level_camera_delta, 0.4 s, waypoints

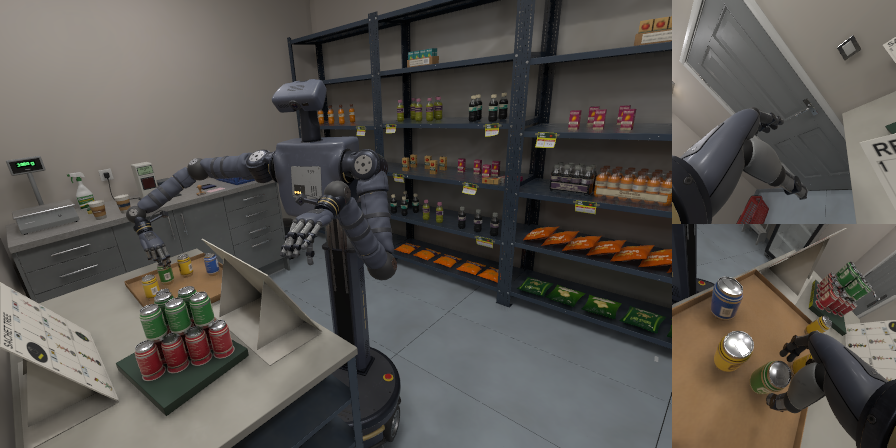R -770 594 1341, 0 100 0, 73 0 -69, 62, tips 15 8 125, 24 85 125, 6 85 125, -10 40 66, -21 39 59. L -123 366 792, -26 82 -51, 37 57 73, 96, tips 15 12 123, 21 -106 124, 4 -106 125, -13 -107 122, -28 -104 102. Base. Camera 694, -3 34 94, 100 9 0

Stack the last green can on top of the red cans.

R500523500500500500471t500514500i500486501m500486500r500500501l500500499 L499500500500500500500 B500500500
